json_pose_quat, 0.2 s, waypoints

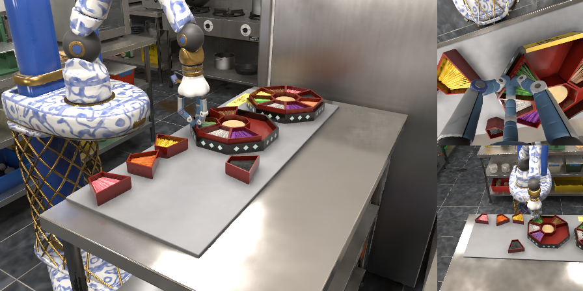R 420 75 69, 3 2 -100, 72 69 3, 0, tips 0 -8 145, 5 4 146, -5 4 146. Base. Camera 1044 -851 549, -45 77 -45, 86 51 0
{"arm": {"position": [0.420, 0.075, 0.069], "rotation": [0.009, 0.391, 0.920, 0.015], "gripper": 0.000, "thumb": [0.000, -0.008, 0.145], "index": [0.005, 0.004, 0.146], "middle": [-0.005, 0.004, 0.146]}, "base": [0.000, 0.000, 0.000]}

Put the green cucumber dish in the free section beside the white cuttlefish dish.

{"arm": {"position": [0.420, 0.075, 0.064], "gripper": 0.042, "thumb": [0.000, 0.021, 0.124], "index": [-0.028, -0.016, 0.110], "middle": [0.030, -0.018, 0.110]}}
